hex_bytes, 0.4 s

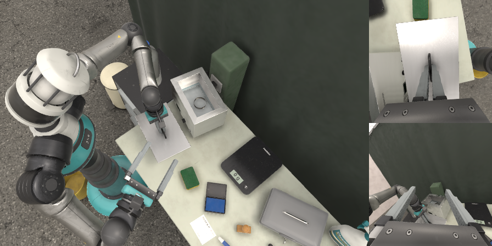R -75 738 234, 45 7 89, 80 40 -44, 80. L -110 1083 456, 9 98 -15, -89 1 -46, 6. Camera 1988, -1 91 41, 100 1 0

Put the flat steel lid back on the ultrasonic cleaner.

8008008008008008000007C958A48D7F17F782CFEA
